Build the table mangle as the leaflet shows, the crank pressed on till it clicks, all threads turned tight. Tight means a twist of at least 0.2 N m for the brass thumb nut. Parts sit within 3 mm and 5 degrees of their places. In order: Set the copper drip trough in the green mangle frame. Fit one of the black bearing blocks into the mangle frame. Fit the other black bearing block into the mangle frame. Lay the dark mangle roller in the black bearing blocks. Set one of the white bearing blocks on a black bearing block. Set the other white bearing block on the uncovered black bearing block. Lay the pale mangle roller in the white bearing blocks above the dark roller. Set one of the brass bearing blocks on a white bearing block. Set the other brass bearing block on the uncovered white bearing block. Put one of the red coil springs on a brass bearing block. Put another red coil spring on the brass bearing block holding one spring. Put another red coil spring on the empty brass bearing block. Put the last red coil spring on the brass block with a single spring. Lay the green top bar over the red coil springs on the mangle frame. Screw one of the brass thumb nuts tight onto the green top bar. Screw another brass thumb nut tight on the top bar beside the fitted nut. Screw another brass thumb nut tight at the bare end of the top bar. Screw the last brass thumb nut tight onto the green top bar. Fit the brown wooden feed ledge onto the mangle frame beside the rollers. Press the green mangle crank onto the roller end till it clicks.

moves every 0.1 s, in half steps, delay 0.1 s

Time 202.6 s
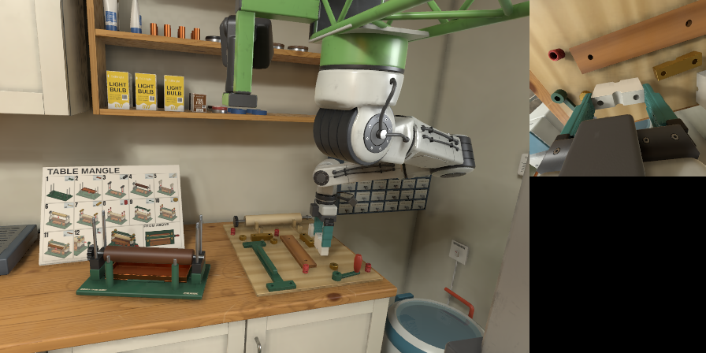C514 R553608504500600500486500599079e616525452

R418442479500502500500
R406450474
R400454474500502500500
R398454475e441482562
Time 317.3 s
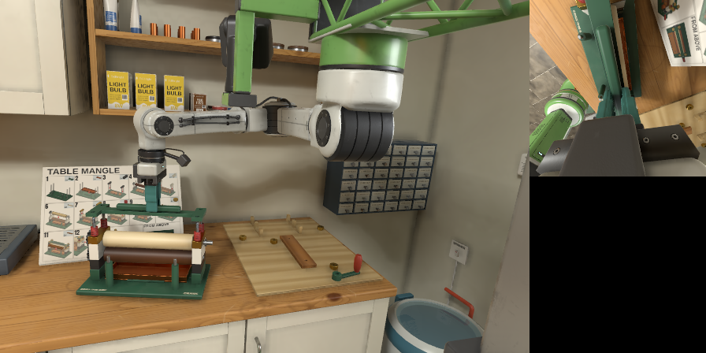C514 R431578461500600500497500600016e513514487

R499516498
R500516500e498510499
R500516500e500504500
R502514499e500506500
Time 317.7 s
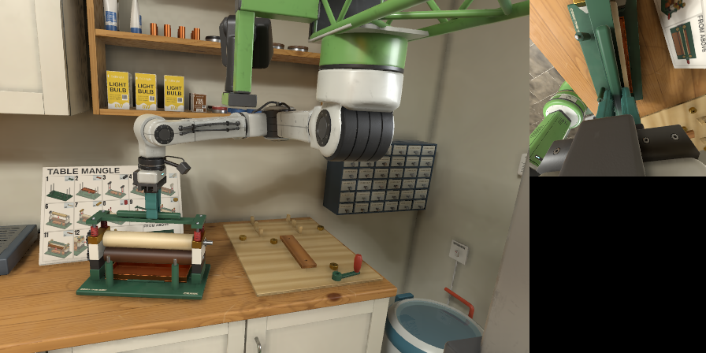C514 R431584461500600500497500600016e513517486

R500506500e500504500
R500496500
hold
hold
R502500499500500500510
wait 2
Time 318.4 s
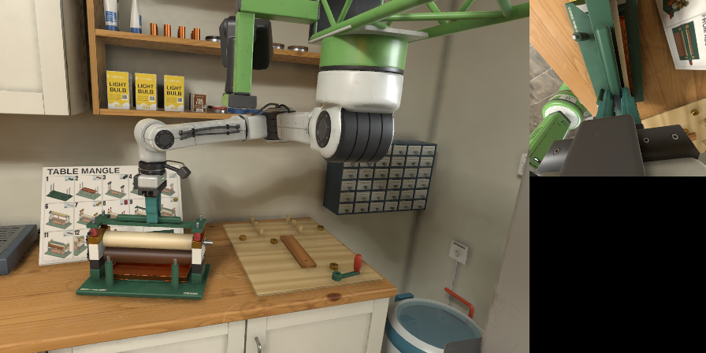C514 R431585461500600500497500600016e513518486

hold
hold
R499500498
hold
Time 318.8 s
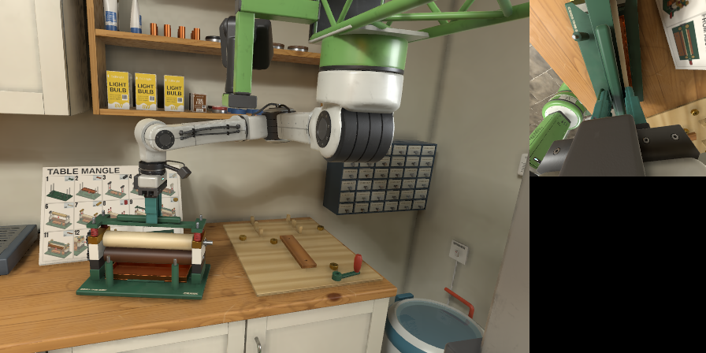C514 R431585461500600500497500600026e513518486

hold
hold
R500488500
R502476501
R506464506500496500500
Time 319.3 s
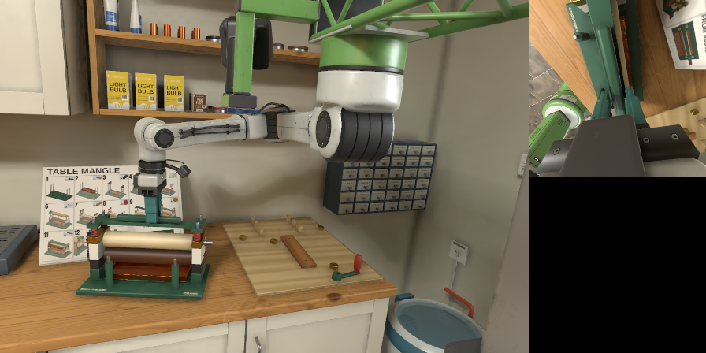C514 R431583461500600500497500600026e513516487

R510458514500492500500
R523466527500486500500
R536482541500478500516e541480512
R547506557500470500500
